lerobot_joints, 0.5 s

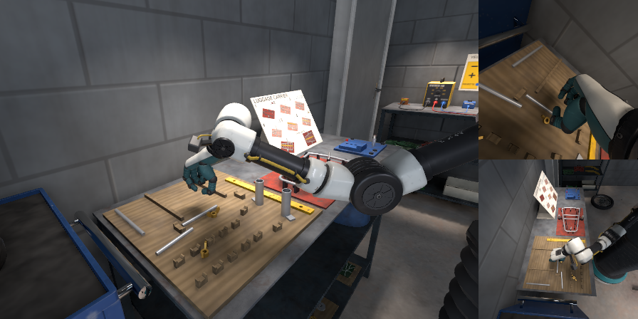R joints 61 1 59 -18 -83 31, 702 -286 81, 1 3 -100, 84 -55 -1, 9, tips 17 30 106, 18 64 108, 6 43 74, -10 40 66, -22 39 59. Torso joints 282. Base. Camera 563 280 393, 6 -93 -36, -100 -5 -2
{"j1.pos": 61.0, "j2.pos": 0.6, "j3.pos": 59.3, "j4.pos": -17.6, "j5.pos": -83.2, "j6.pos": 30.5, "grip.pos": 9, "thumb_x.pos": 17.4, "thumb_y.pos": 29.8, "thumb_z.pos": 105.9, "index_x.pos": 17.8, "index_y.pos": 63.7, "index_z.pos": 107.5, "middle_x.pos": 6.3, "middle_y.pos": 43.3, "middle_z.pos": 74.1, "ring_x.pos": -9.8, "ring_y.pos": 40.0, "ring_z.pos": 66.0, "little_x.pos": -21.5, "little_y.pos": 39.4, "little_z.pos": 59.2, "t1.pos": 281.6, "forward.pos": 0.0, "left.pos": 0.0, "turn_left.pos": 0.0}

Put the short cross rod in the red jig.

{"j1.pos": 62.4, "j2.pos": -1.7, "j3.pos": 49.3, "j4.pos": -24.5, "j5.pos": -77.8, "j6.pos": 38.9, "grip.pos": 10, "thumb_x.pos": 17.5, "thumb_y.pos": 29.3, "thumb_z.pos": 106.1, "index_x.pos": 17.5, "index_y.pos": 64.0, "index_z.pos": 107.6, "middle_x.pos": 6.2, "middle_y.pos": 43.4, "middle_z.pos": 74.5, "ring_x.pos": -9.8, "ring_y.pos": 40.0, "ring_z.pos": 66.4, "little_x.pos": -21.0, "little_y.pos": 39.1, "little_z.pos": 58.5, "t1.pos": 281.6, "forward.pos": -0.1, "left.pos": -0.2, "turn_left.pos": 0.0}
